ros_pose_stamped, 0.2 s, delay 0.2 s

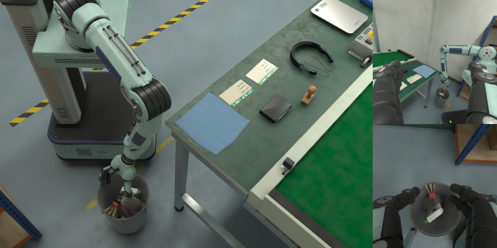R 121 -564 422, -41 -33 -85, -67 74 3, 69, tips 0 -47 177, 15 45 178, -15 45 178. L 555 56 1068, -21 -98 -7, -95 19 25, 152, tips 0 92 177, 15 -91 178, -15 -91 178. Camera 367 -1194 1848, 4 56 -83, 100 -1 4
right_pose: {position: {x: 0.1214, y: -0.5638, z: 0.4223}, orientation: {x: 0.350, y: -0.897, z: 0.081, w: 0.257}}
right_gripper: {position: 0.0693}
right_thumb: {thumb_x: 0.0000, thumb_y: -0.0467, thumb_z: 0.1769}
right_index: {index_x: 0.0152, index_y: 0.0452, index_z: 0.1781}
right_middle: {middle_x: -0.0152, middle_y: 0.0450, middle_z: 0.1782}
left_pose: {position: {x: 0.5547, y: 0.0563, z: 1.0682}, orientation: {x: 0.527, y: -0.508, z: 0.359, w: 0.580}}
left_gripper: {position: 0.1523}
left_thumb: {thumb_x: 0.0000, thumb_y: 0.0921, thumb_z: 0.1766}
left_index: {index_x: 0.0152, index_y: -0.0906, index_z: 0.1780}
left_middle: {middle_x: -0.0152, middle_y: -0.0906, middle_z: 0.1780}

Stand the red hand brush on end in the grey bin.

finished: true
